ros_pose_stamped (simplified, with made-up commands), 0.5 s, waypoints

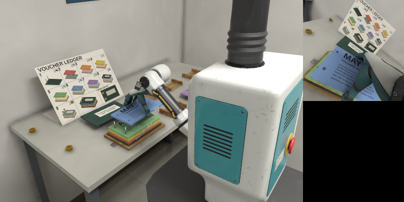R 544 -255 106, 4 7 -100, 100 -1 4, 96, tips 15 -22 118, 21 115 120, 4 114 121, -13 115 117, -28 104 103. Base. Camera -152 442 651, 58 -67 -45, -76 -65 -2
pose: {position: {x: 0.5438, y: -0.2553, z: 0.1061}, orientation: {x: -0.710, y: -0.703, z: -0.039, w: 0.009}}
gripper: {position: 0.0960}
thumb: {thumb_x: 0.0145, thumb_y: -0.0222, thumb_z: 0.1178}
index: {index_x: 0.0214, index_y: 0.1151, index_z: 0.1200}
middle: {middle_x: 0.0043, middle_y: 0.1139, middle_z: 0.1214}
ring: {ring_x: -0.0126, ring_y: 0.1145, ring_z: 0.1173}
little: {little_x: -0.0280, little_y: 0.1037, little_z: 0.1026}
base: {forward: 0.0000, left: 0.0000, turn_left: 0.000}

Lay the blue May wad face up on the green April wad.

pose: {position: {x: 0.5454, y: -0.2366, z: 0.0941}, orientation: {x: -0.710, y: -0.702, z: -0.050, w: 0.012}}
thumb: {thumb_x: 0.0126, thumb_y: -0.0138, thumb_z: 0.1199}
index: {index_x: 0.0214, index_y: 0.1011, index_z: 0.1250}
middle: {middle_x: 0.0053, middle_y: 0.1069, middle_z: 0.1234}
ring: {ring_x: -0.0126, ring_y: 0.1124, ring_z: 0.1183}
little: {little_x: -0.0280, little_y: 0.1038, little_z: 0.1029}
base: {forward: 0.0001, left: -0.0001, turn_left: 0.000}
